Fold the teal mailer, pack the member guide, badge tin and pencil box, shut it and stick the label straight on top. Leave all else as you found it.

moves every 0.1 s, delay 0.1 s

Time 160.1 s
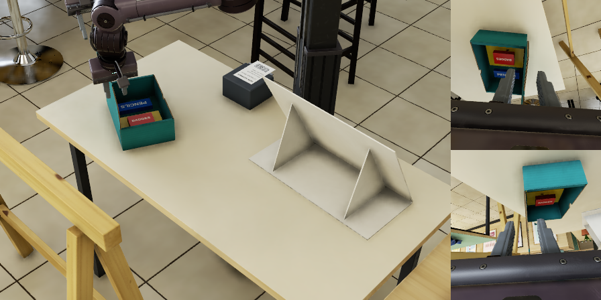C541 R395765689526571435594496534033e445676762 L424756603493595531405503469032e501670585

R508513487 L498526510
R508515486 L498529512
R508515487500500501467 L499528511500500500468
R507511490 L500521508
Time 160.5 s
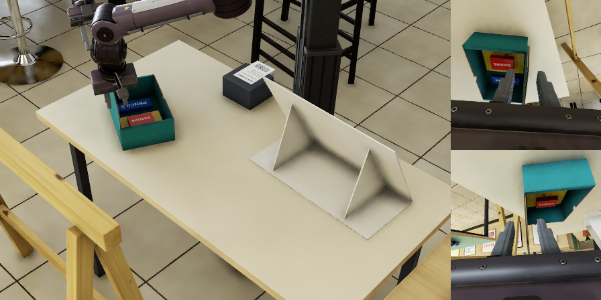C541 R397772683526571434594497534033e448682755 L423768607494595530405504470032e497675588

R506507493 L501513506
R505503498 L501505505
hold
hold
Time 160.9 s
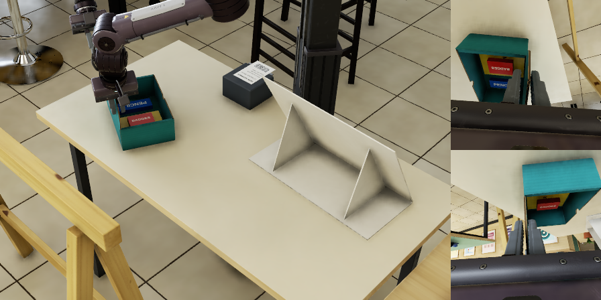C541 R398774680526571434594497534003e449684752 L423772608494595530405504470003e496677589

L501499501
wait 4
R502497502 L501498502
R502497503
hold
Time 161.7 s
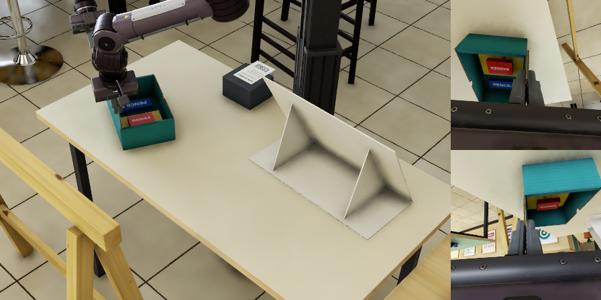C541 R398774680526571434594497534002e449683752 L422772609494595530405503470002e496677589

hold
R506499503500507500500 L504498503499493500500
R509499503500515500500 L506499504499485500500
R513498503500522500500 L508498506499478500500
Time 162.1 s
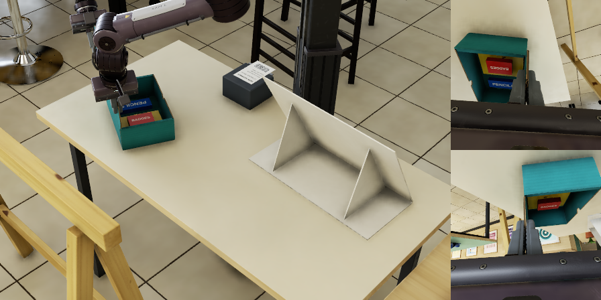C541 R399774681520571433596497526002e447682763 L423772609491595529407503463002e500677587

R515498502499527500500e511518555 L509498507499474499500
R515498500499529500500 L509499508499471499500
R514498498499530500500 L508499508500469500500
R513498496499530500500 L507499508500469500500
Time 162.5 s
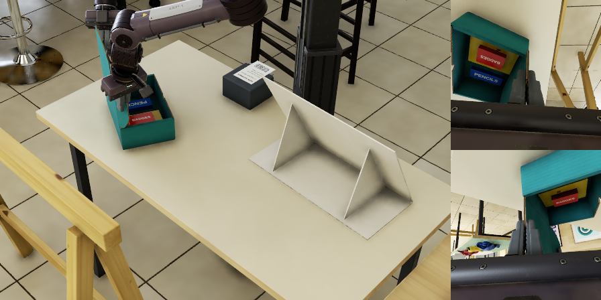C541 R404774682491572432599498485002e453690785 L426772611481596522430502429002e509677583

R513498495499530500500 L506499509499470499500e504500499
R512499494499530500500 L505499510499470499500e500501500
R511499493499530501500e508518493 L504500511499469499500e497504502
R510499491499530501500 L503500511499469499500
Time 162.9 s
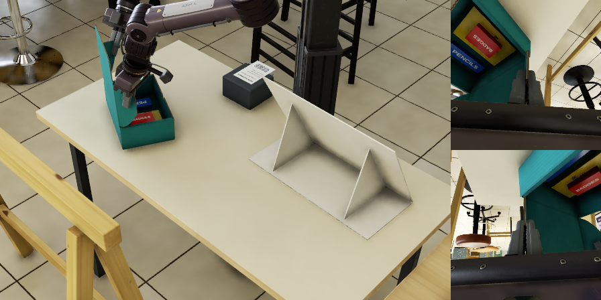C541 R409774680461573444581499441002e459698787 L428771615473596510470501405002e512677582

R509499490500529501500 L503500511499470499500
R508499489500530501500 L502500510499470499500
R507499489499529501500 L501500510499470499500
R507501491499525503500e503511465 L501501510499474501500
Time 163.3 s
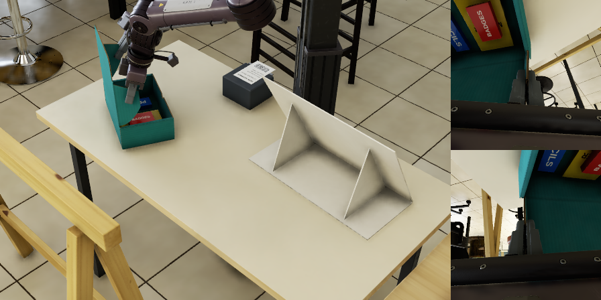C541 R413773675439573468546500411002e463707776 L429771619472596496516500401002e508681585

R508502493498520505500e498502469 L503502509498480504500
R510503497496511510500 L507503507497489509500
R511505502495502514500 L511505506495497514500
R512507504495498516500 L513507505494502516500
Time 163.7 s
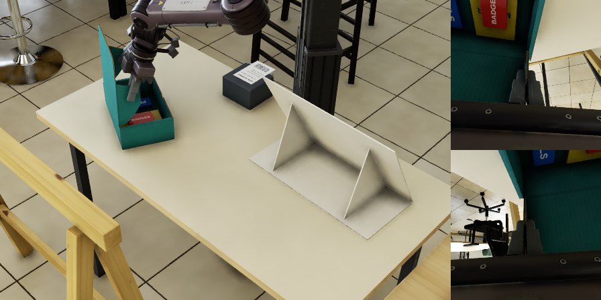C541 R416775673426564482522499403002e459704766 L430773622464592485540500408002e511683585

R511508505495498517500 L513508505494503516500
R509509504495498516500 L512508504495503515500
R507508503496498516500 L510509504495503513500
R506509503497498515500e510505467 L508509504495502513500
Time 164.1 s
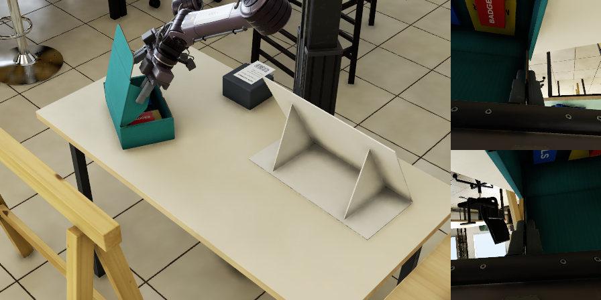C541 R420779675415546476526497403002e456699757 L435776624445581479537502407002e519681582

R505509502496498514500e524526479 L508510504495502512500
R506509503496498514500e538542491 L509510503495503512500
R506507504498498512500e537537496 L508508503496503510500
R505504504499499509500e527524496 L506505503497502507514
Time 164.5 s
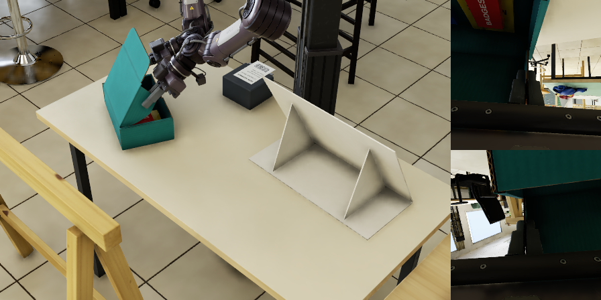C541 R422783676407523470530498405002e469711747 L439780624428564475534501406002e518689586

R503501503499500505500
L501501502
R500499501
L500499501500500500500
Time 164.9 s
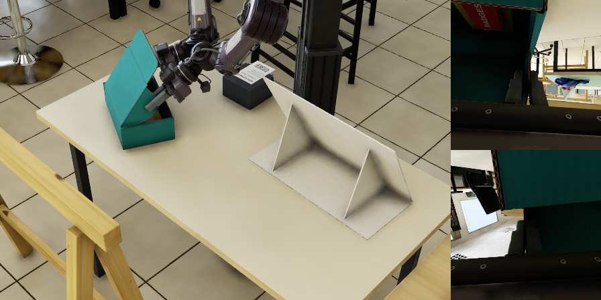C541 R423784676407518469531499405002e472714747 L440781624425560474533500406016e518691587

hold
hold
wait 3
R500499500
hold
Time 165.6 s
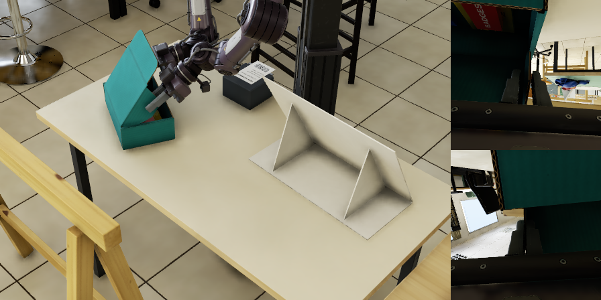C541 R423784676407518469531498405002e472714747 L440781624425560474533501406016e518691587

R500499501
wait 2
L507494503
L515488506e502495497
L525481509e505493496
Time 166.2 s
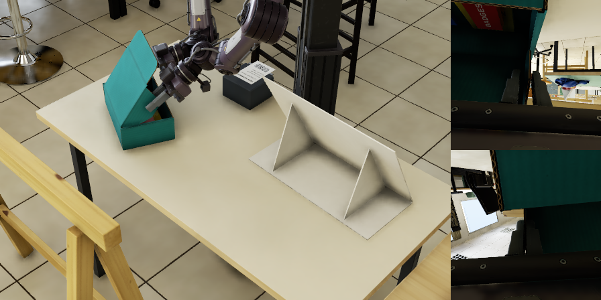C541 R423784676407518469531498405002e472714747 L441779625425561474533501406016e518690586

R501499501 L531474511500501500540e510491494
L531468508500506498540e519475487
L525465502500512494540
L514468496500516492540
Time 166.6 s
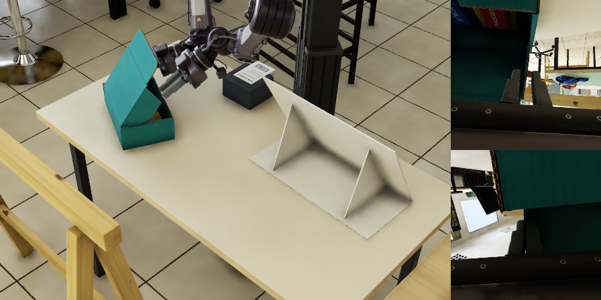C541 R423785676407518469531499405002e472714746 L454767628425563479526500404020e527678580

L507472493500518491540
L505473491500519490528
L503472491499523489500
L500470493497528488500
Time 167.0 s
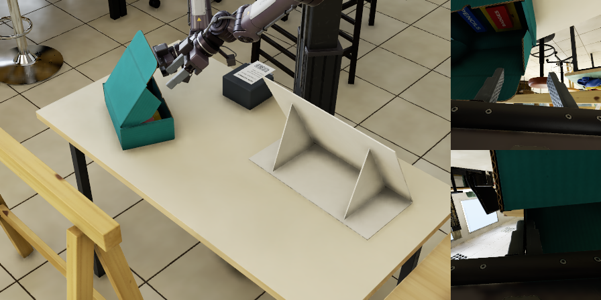C541 R423785676407518469531498405002e472714746 L456755625431573499499498400070e545654579

L495471496494532490500
L486477503490534494500
L477484510487535499500
L471488516486535502500
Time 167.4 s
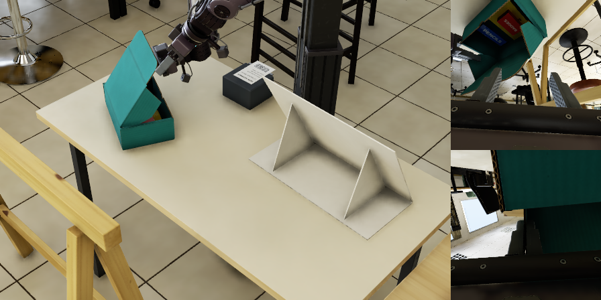C541 R423785676406518469531499405002e472714747 L452744624445581520451488413070e547652579

L470490519486535504500
L471491520486534504500
L474495519488530503500
L480503517491522502500
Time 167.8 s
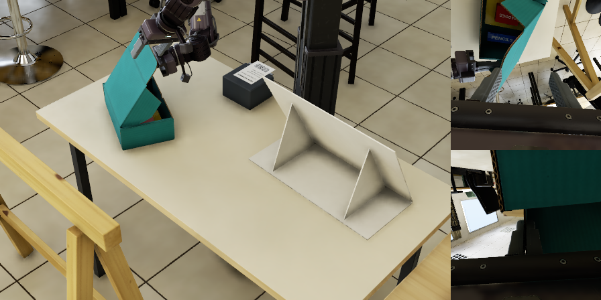C541 R423785676407518469531499405002e472714746 L439741632454584530416471454070e532661577

L488511516495513500500
L495517514498505497500
L502521512500500494500
L509523509501499491500
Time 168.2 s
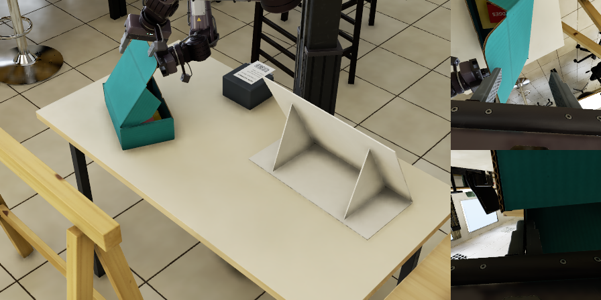C541 R423785676407518469531499405002e472714746 L434746638462587532409470471070e521667579

L513525507500499489497
L513527505499499489500
L512528502499499491500
L511526496499499493500
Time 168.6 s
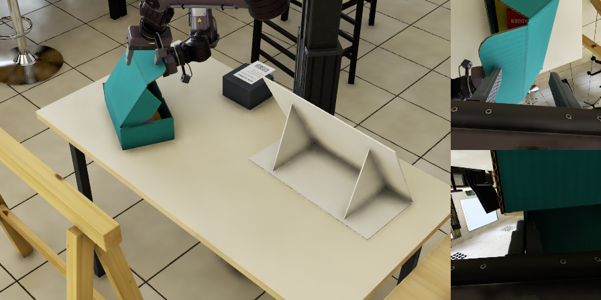C541 R423785676406517469531499405002e473714746 L438755640474591532406483470069e516671580

L508525492498499494494
L505523491496499496500
L500520492496499498500
L497517495497500498500
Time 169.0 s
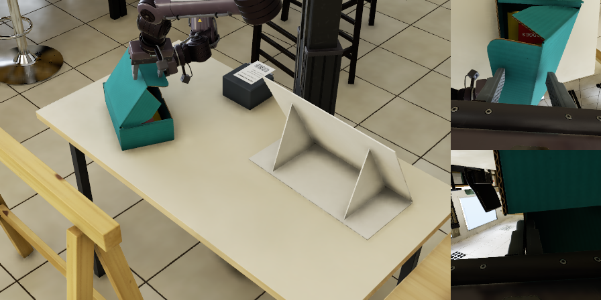C541 R423784676406516469531499405002e473714746 L440766638482594529405491469060e512676582

L496513497499500498485
L496509497500500498500
L499511498500500496500
L499511498
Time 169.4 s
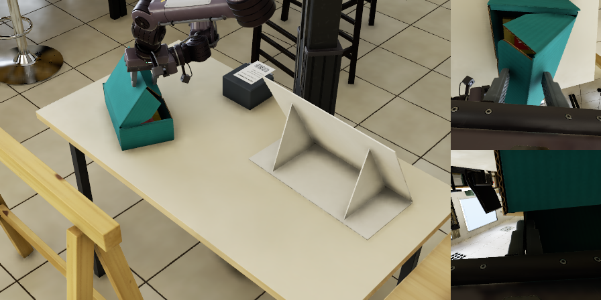C541 R423785676407517469532499405002e473714746 L437770637484594528405493469047e509677583

L499511498499499499500
L499509498498499503500
L500507499498500505500
L501505499498500506500
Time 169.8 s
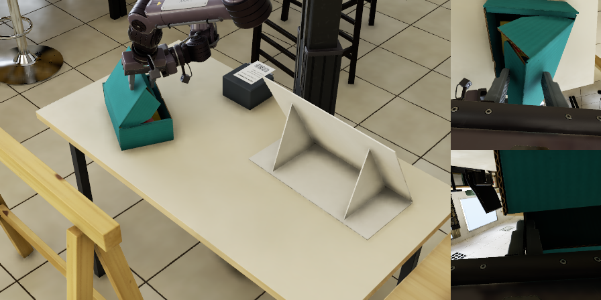C541 R423785676406517469531499405002e473714746 L436772636483595527405492469046e508678584

L500504499498500506500
L500503499498499504500
L500502500498499502497
L501502500499500501509
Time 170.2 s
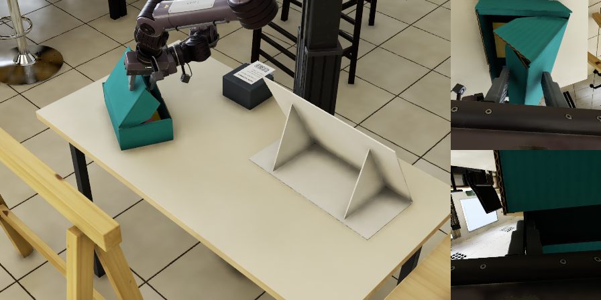C541 R423785676406518469531499405002e472714746 L435773636475594525406483469046e511678583

hold
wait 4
R501498501499500501514
hold
hold
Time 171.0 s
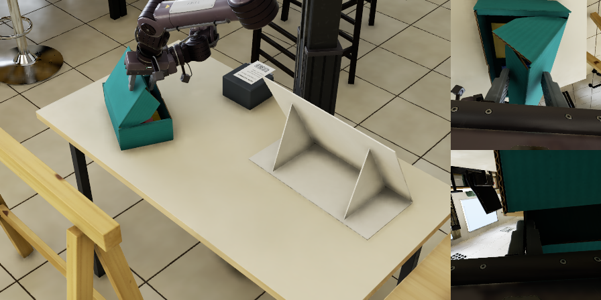C541 R423785676406517469531499405002e472714746 L435773636475594525406483470046e511678583

hold
hold
hold
hold
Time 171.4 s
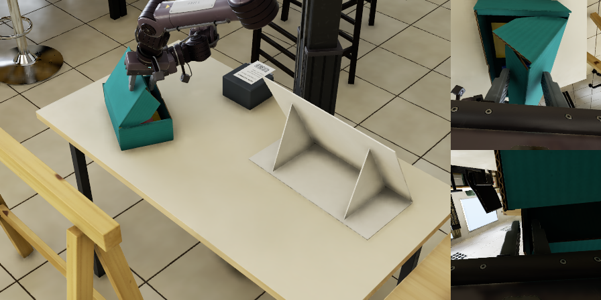C541 R423784676406517469531499405016e473714746 L435773636475594525406483470046e511678583

hold
R502499502
R503499502
R510498504e504505503
R524495508e509509506
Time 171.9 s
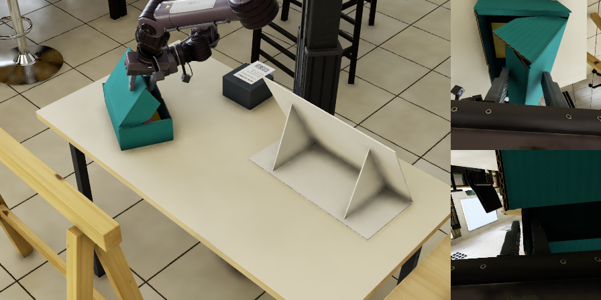C541 R425784677406517469531499405016e473715747 L435773636475594525406483470046e511678583

R528494510e510510506
R518496507e508507504
R509498504e505504502
R510499500500500499500e507505504
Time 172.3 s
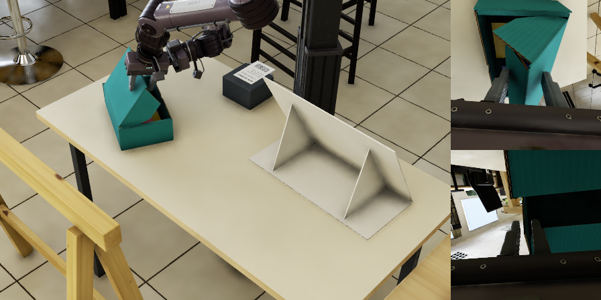C541 R433782679406517469531499405016e477718749 L435773636475594525406483470046e511678583

R518502493500499497500e520515515
R516501494e535524527
R502496508500500502500e541524532
R496494515500501504500e530515525
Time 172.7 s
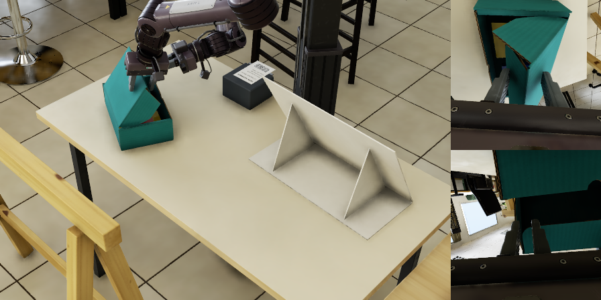C541 R437782678407519469531498405016e490727758 L435773636475594525406483470046e511678583

R501496511e514506512
R505497504e506502505
R506498502500500500500e504502503
R507499502e504502503
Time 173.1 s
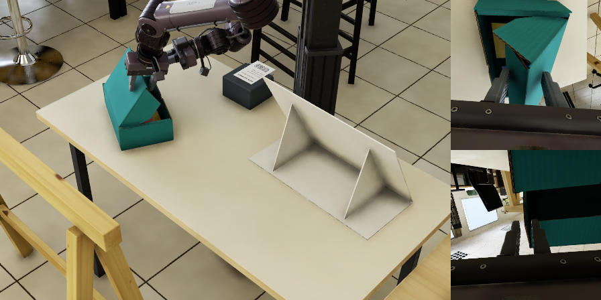C541 R438781681406517469531499405016e494729762 L435773636475594525406483469046e511678583

R508498503e504501503
R508498505502499499500e502500508 L501501500499499501500
R508496507506494497500e496498524 L502504500498499505500
R506494508511489495500e487493538 L504507501497500509500
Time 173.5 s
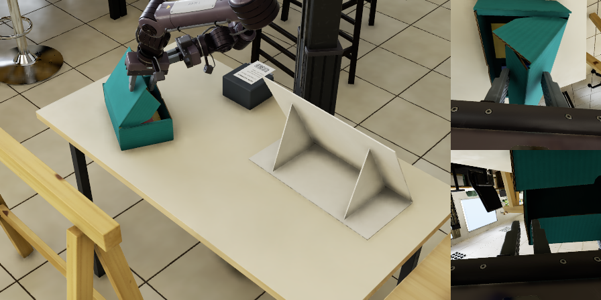C541 R441781682407520468533501406016e495729764 L435773636473593524407481469046e511678583

R497494509515485493500 L505510501496500512500
R489495508518482491500 L506512502495500514500
R486495507520481490500 L507513502495500514500
R487495507520481490500 L507513502495500514500
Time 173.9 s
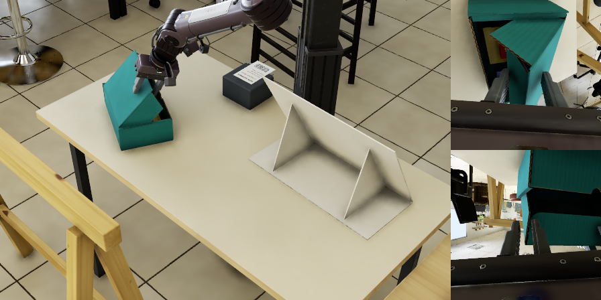C541 R438778686423543453558519421016e482719787 L438778637454587518413460472046e519678581

R488495508519481491500 L507513502495499513500
R489495509519482491500 L507513502496499513500
R489496510519483490500 L506512501496500512500
R489496511518483490500e483476511 L506511501496500511512
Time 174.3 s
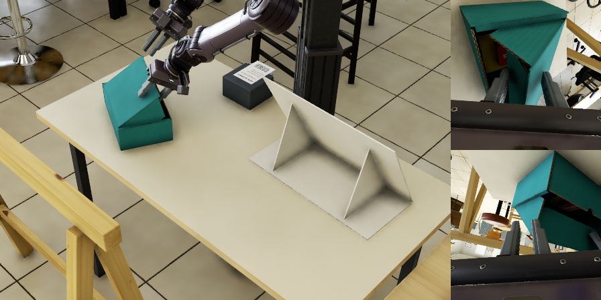C541 R433776689444566451580529448016e472706799 L440784638438577512423442475046e522682582

R489496511518482491500 L506510501497499509500
R488496511519483491500 L506509501498499506500
R488495512519483490500 L507505502500500500500
R488494513520482489500 L508500502502500493497
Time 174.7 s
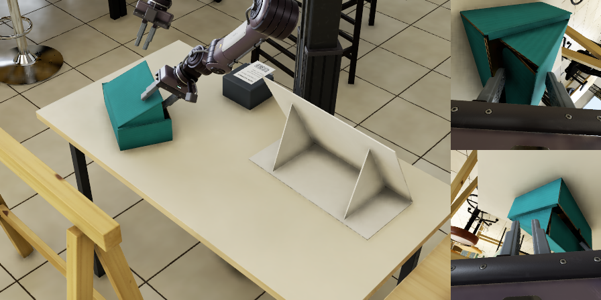C541 R428774694466585460594528480016e464698797 L442787638432572510428435476059e523686583

R488494513521482489500 L509498503504500488500
R487494513521482489500e471479460 L510497504505500486500
R488493513520482489500e473476457 L510499504504500487508
R489492513520482490500e475471454 L510502503503500489500
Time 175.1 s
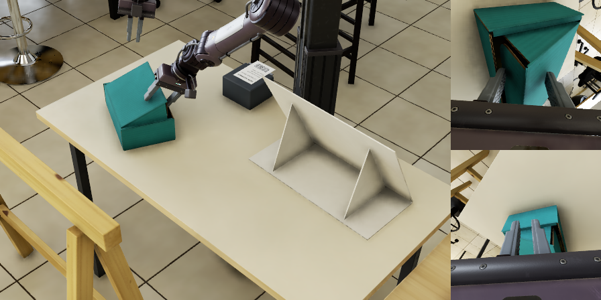C541 R422772699486597479598516510016e455692786 L445786639444582514418449473057e523682582

R491493512516485492500e479470459 L510506503502500492500
R493494509511490494500e486474468 L509509503501500495500
R497496506507495497500e493485479 L507511503
L506512503501500499500
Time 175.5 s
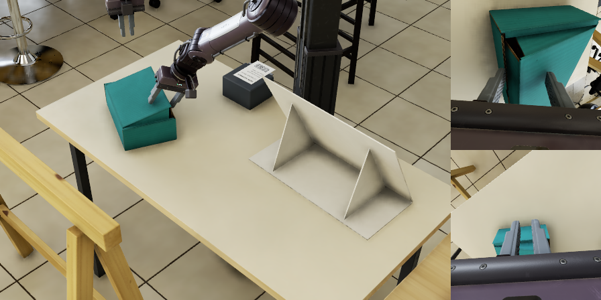C541 R418769704500600499595501532016e446679769 L448790640453586516414458471057e522682582

L505513503
L505517503
L505520503500501498500
R498501500 L505523502
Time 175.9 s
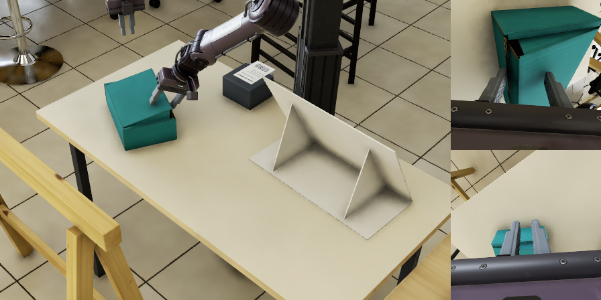C541 R419769704499600500595501532016e446679768 L448790640452586517414458471054e522683582

L505524502
L505525502
L499501500500500500500
hold
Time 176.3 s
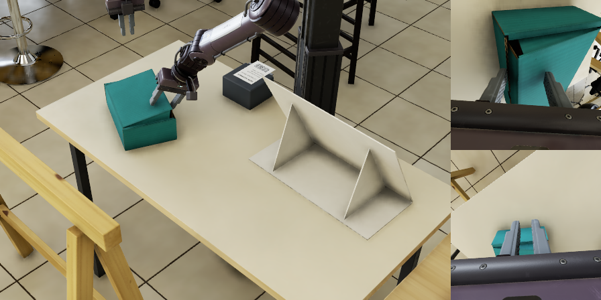C541 R418769704499600500595501532016e446679768 L450790640455587517413460471058e522683582

R500499500
hold
hold
hold
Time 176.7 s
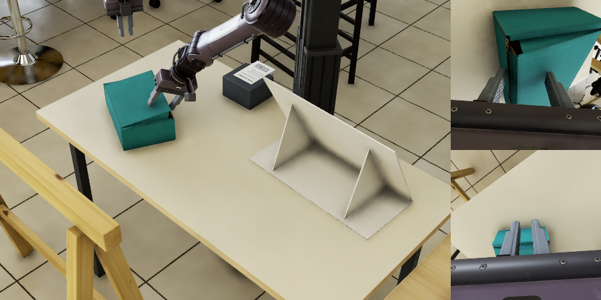C541 R418769704499600500595501532016e446679769 L448791640453586517414459471057e522683582

L502498501
L503499501
L504499502500499500500
L506499503
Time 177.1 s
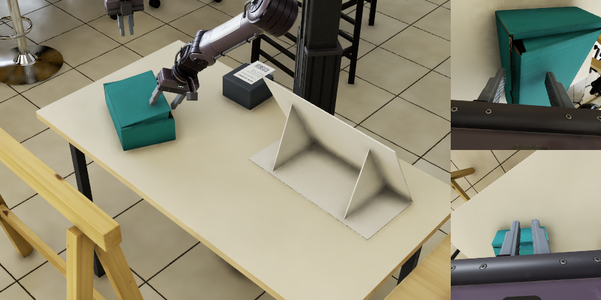C541 R418769704499600500595501532016e446679769 L449790640453586517414459470057e522683582

L507499503499499500500
L506499503
L505501503500499500500
L504503502
